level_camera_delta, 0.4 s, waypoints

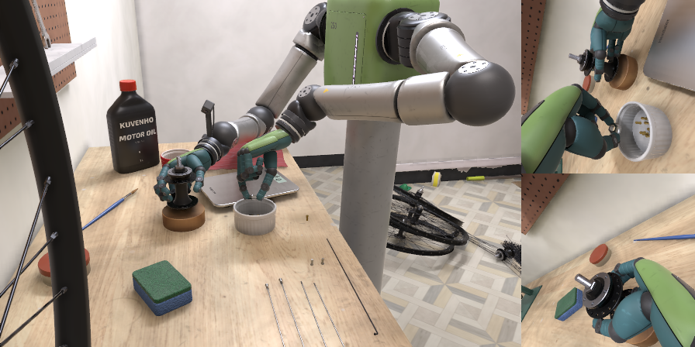R -162 388 847, 18 25 -95, -98 16 -15, 45, tips 15 18 124, 24 78 125, 6 77 125, -10 40 65, -22 39 58. L -16 390 835, -10 89 -45, 100 10 -3, 4, tips 15 -33 125, 16 -61 126, 7 -44 67, -10 -41 60, -22 -41 54. Camera 469, 0 38 92, 100 0 0

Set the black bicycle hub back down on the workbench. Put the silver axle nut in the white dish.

R500502500500500500497t500501500i500498500m500498500r500501507l501500506 L500500500500500500496t500495499i501505499m500500500r500500500l501500500
